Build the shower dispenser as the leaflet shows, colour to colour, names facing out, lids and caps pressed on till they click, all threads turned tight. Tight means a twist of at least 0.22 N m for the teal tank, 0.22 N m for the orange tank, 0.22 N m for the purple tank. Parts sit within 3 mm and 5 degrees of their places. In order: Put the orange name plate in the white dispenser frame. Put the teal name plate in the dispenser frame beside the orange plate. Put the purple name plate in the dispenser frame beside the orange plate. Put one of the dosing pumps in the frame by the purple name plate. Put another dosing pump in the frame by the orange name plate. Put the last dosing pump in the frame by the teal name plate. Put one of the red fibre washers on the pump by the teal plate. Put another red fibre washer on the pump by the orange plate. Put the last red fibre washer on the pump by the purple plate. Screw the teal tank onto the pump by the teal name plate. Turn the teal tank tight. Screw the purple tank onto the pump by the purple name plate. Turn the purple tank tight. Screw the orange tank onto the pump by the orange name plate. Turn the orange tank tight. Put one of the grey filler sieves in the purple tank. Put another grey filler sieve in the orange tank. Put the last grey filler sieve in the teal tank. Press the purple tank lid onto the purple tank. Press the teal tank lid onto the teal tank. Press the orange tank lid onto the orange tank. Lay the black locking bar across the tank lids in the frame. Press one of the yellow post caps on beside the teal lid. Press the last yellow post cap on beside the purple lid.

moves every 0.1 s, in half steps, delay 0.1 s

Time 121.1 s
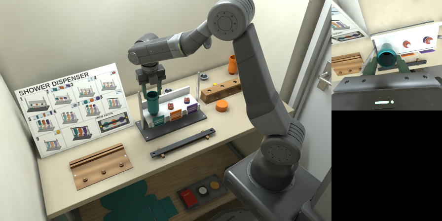C542 R482680474500600500599500516051e543574422

R503500499500604500500
R503500499500604500500
R503500499500604500500
R503500499500604500500
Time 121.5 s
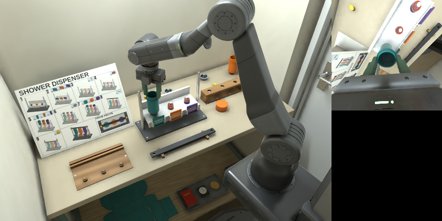C542 R482680474500600500586500450051e543574422

R503500499500604500500
R503500499500604500500
R503500499500604500500
R503500499500604500500
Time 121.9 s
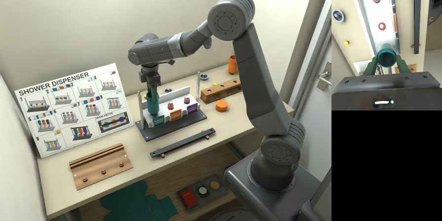C542 R482680474500600500516500401051e543574422

R503500499500604500500
R503500499500604500500
R503500499500604500500
R503500499500604500500
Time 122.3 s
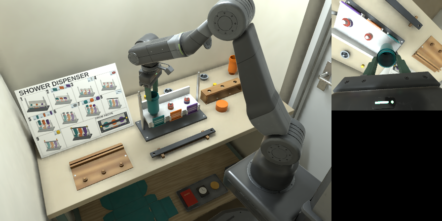C542 R482680474500600500442500418051e543574422

R503500499500604500500
R503500499500604500500
R503500499500604500500
R503500499500604500500
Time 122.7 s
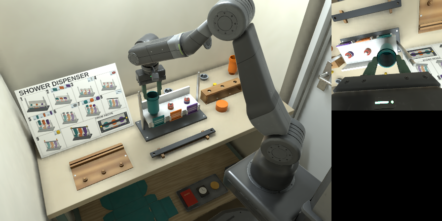C542 R482680474500600500404500473051e543574422

R503500499500604500500
R503500499500604500500
R503500499500604500500
R503500499500604500500
